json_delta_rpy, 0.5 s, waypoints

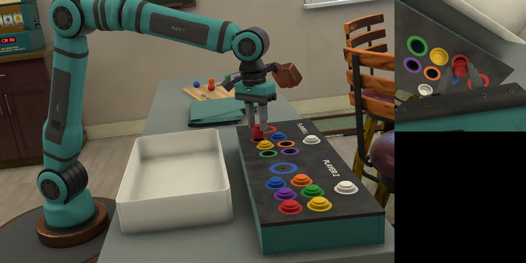R 694 -377 856, 0 0 -100, -53 85 0, 33. Base. Camera 393 -1473 1238, 11 94 -32, 98 -16 -12

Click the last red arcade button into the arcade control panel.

{"arm": {"position": {"x": 0.9, "y": 0.4, "z": -23.8}, "rotation": {"roll": 0.3, "pitch": -0.1, "yaw": -0.6}, "grip": 0.00}, "base": {"forward": 0.0, "left": 0.1, "turn_left": 0.0}}
